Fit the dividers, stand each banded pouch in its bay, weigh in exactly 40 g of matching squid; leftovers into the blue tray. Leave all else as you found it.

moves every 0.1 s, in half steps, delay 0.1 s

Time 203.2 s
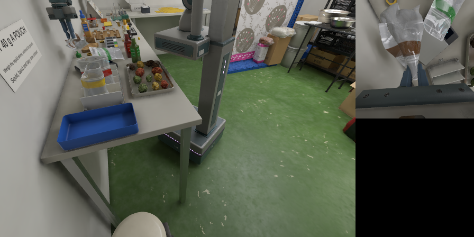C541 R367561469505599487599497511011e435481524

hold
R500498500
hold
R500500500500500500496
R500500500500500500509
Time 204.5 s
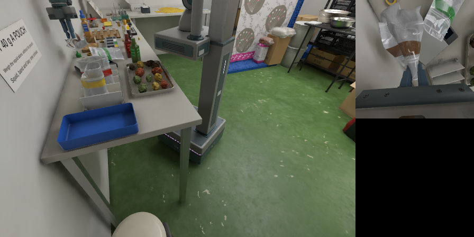C541 R367561469505599487599496511014e435481524

R500500500500500500497
hold
hold
hold
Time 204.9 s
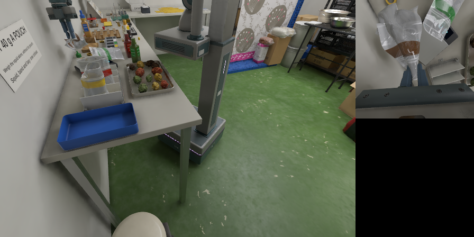C541 R367561469505599487599496511011e435481524

hold
hold
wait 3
R518488486486494498500
R536476472470488494500
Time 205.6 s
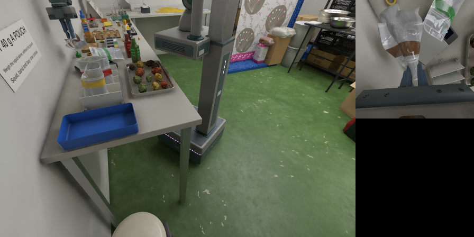C541 R367561469505599487599496511011e435481524

R548464467463486492500
R548464465463486492500
R547466461463486492500
R547468461461486490500
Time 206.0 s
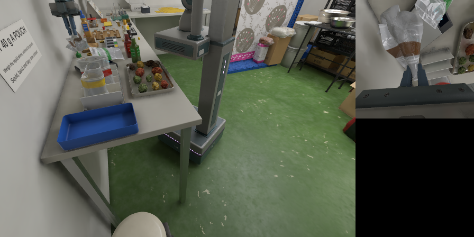C541 R375555463511593466598496520011e437478534

R548470459461486490500
R549474453461488490500
R554478444461492490500
R555480438459496489500
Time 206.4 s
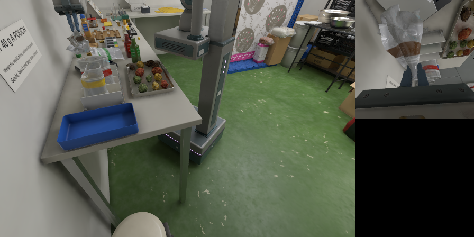C541 R384549455520582447595496529011e437480544

R556484436459498489500
R556484436459498489500
R556484434461496490500
R554484435461496490500
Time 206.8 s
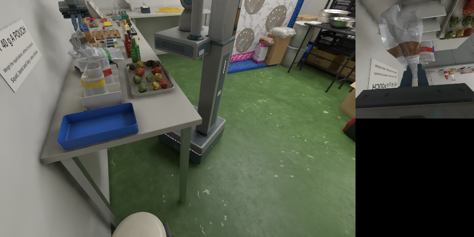C541 R397545441528560425594498533011e435488551

R550486441464498489500
R544488451468498490500
R526492470479498494500
R511496488
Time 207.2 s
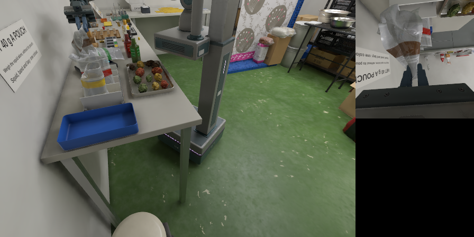C541 R406542430532540414594500535011e432501554

hold
hold
hold
hold
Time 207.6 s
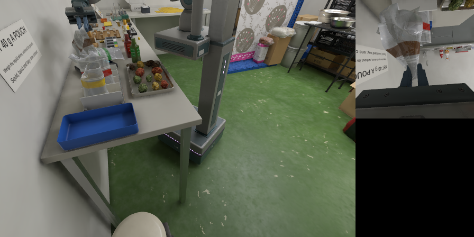C541 R409541428534534412593501536011e431504555

R500500500
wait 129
R519508484496496491500
R535518470492492483500
R538542464492490482500
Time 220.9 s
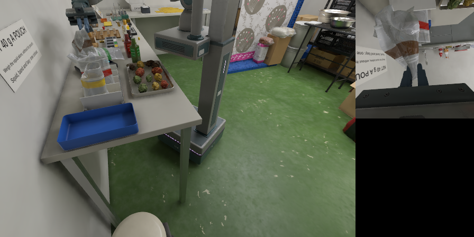C541 R410542427535533412593499537011e431505554

R529558475493492486500
R518562486
R510554494
R505532497
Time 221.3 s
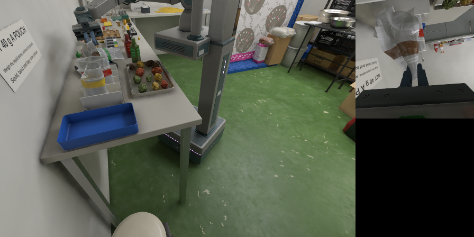C541 R416552421543525413590492542011e429517550

R502514501
hold
hold
hold
hold
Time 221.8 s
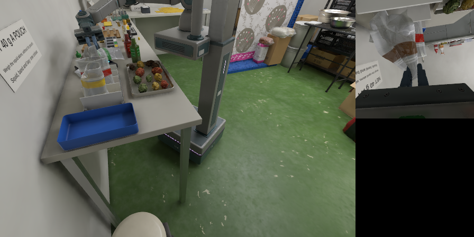C541 R416556421542525413590492542011e428520549

hold
hold
hold
hold
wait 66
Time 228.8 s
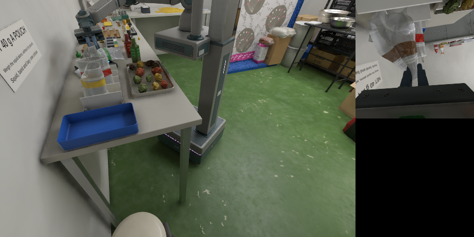C541 R416556421542525413590492542011e428520549

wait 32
R498494499505500487500
R496488499510500476500
R496484499512500470500
R499490498510500470500
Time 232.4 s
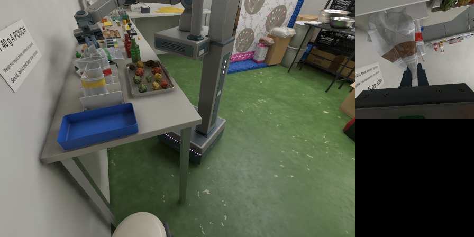C541 R416555421544524414589483541010e428518548

R498508499509500473500
R498528499507500481500
R500544500504500491500
R502548499
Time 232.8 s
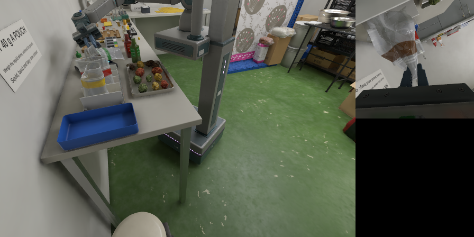C541 R415556421549521415585464539010e428519545

R502534501
R499514502500500500500
R499500502
hold
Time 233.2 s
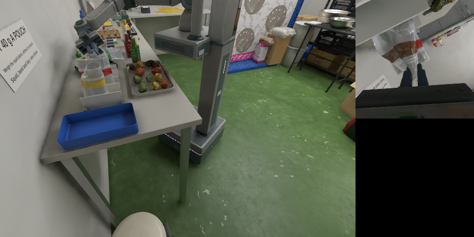C541 R415563421549521415584463539010e427523544

hold
hold
hold
R500500500
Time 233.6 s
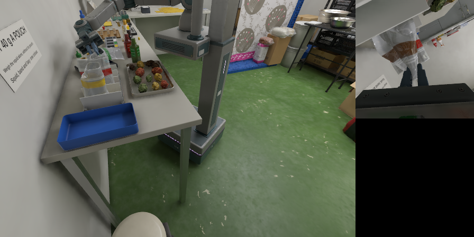C541 R415563421549521415584463539010e427523544

hold
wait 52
R496500507491506496500
R492500514483512494500
R489506520480516491500
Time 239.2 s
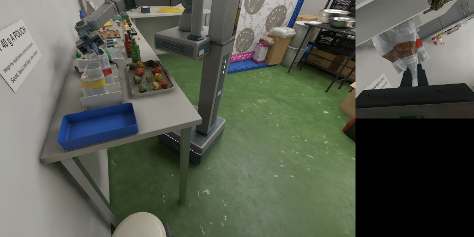C541 R415563421547517414584463539010e428524545

R489512518482514491500
R495528511489508495500
R498536506
R499528502
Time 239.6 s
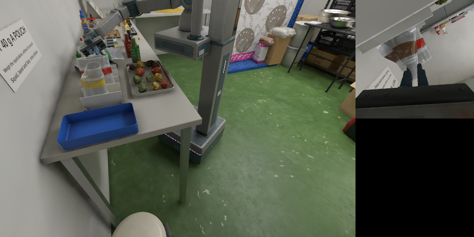C541 R413567424541506409586463536010e430536551

R500512500500500500500
hold
hold
hold
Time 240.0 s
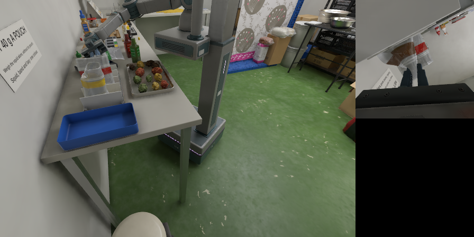C541 R413569424541506409586463536010e430538551

hold
hold
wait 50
R493488502491500510500e503514503
R485476502485500519500e507522506
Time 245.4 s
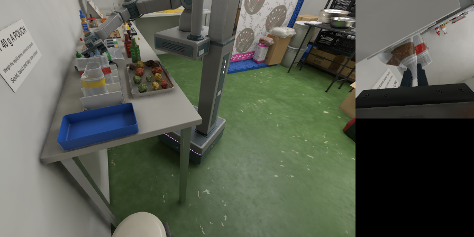C541 R413569424541506409586464536010e430538551

R478468505481502524500e505518505
R481470503482502522500
R489480503488500515500
hold
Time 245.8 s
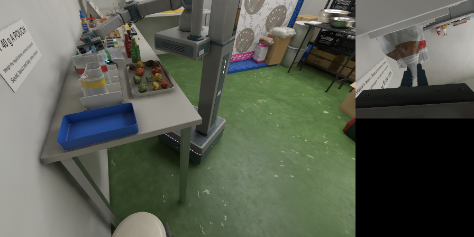C541 R409563425540500408590482539009e431542552

hold
hold
R500500500
hold
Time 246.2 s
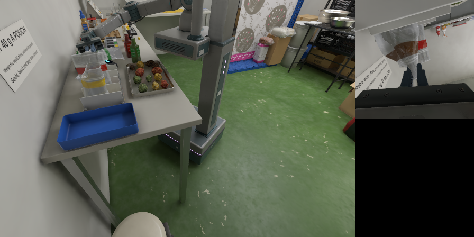C541 R409563425540500408590484539009e431542552

hold
hold
hold
hold
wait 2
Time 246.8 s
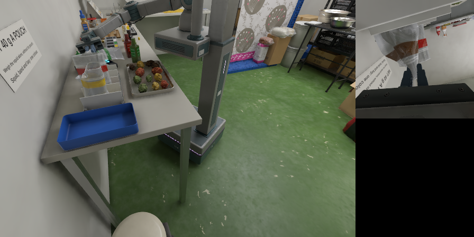C541 R409563425540500408590484539009e431542551

hold
hold
hold
hold
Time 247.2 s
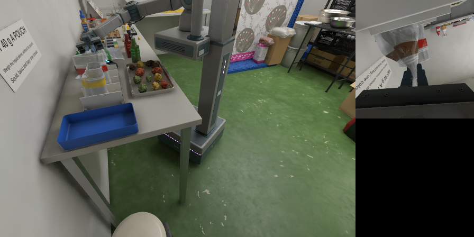C541 R409563425540500408590484539009e431542552

hold
hold
hold
hold
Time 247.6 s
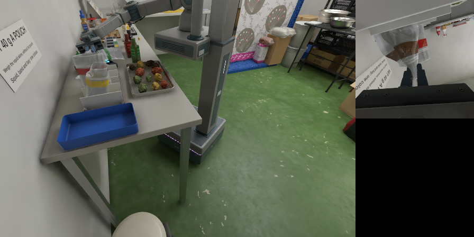C541 R409563425540500408590484539009e431542552

hold
hold
hold
hold
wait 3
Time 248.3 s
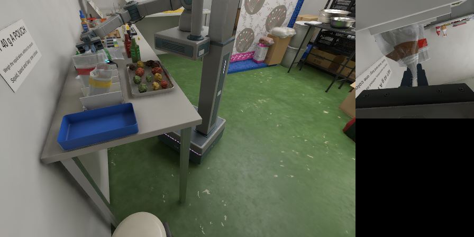C541 R409563425540500408590484539009e431542552

hold
hold
hold
hold
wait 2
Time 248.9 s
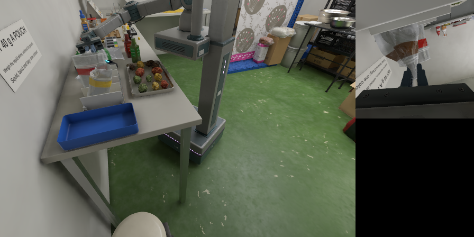C541 R409563425540500408590484539009e431542552

hold
hold
hold
hold
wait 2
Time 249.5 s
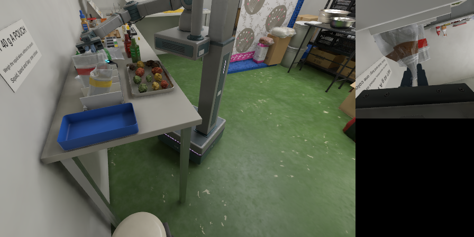C541 R409563425540500408590484539010e431542551

hold
hold
hold
hold
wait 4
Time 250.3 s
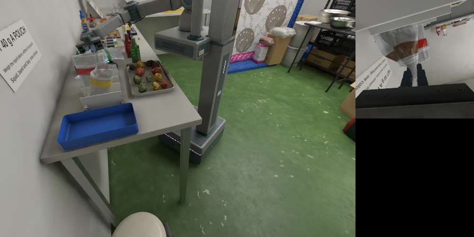C541 R409563425540500408590484539010e431542552

hold
hold
hold
hold
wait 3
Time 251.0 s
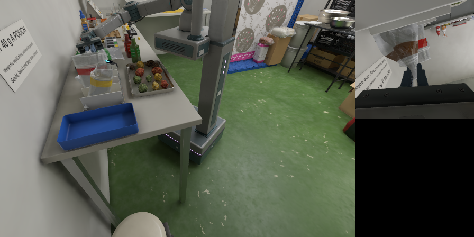C541 R409563425540500408590484539009e431542552

hold
hold
hold
hold
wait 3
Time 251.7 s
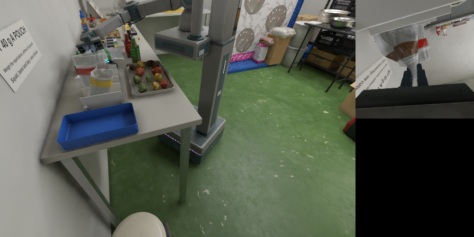C541 R409563425540500408590484539010e431542551

hold
hold
hold
hold
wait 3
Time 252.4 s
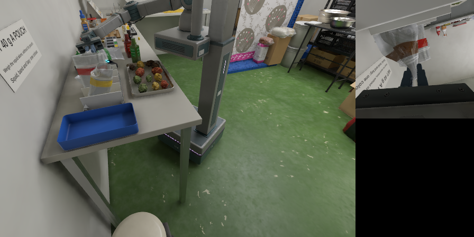C541 R409563425540500408590484539010e431542551

hold
hold
hold
hold
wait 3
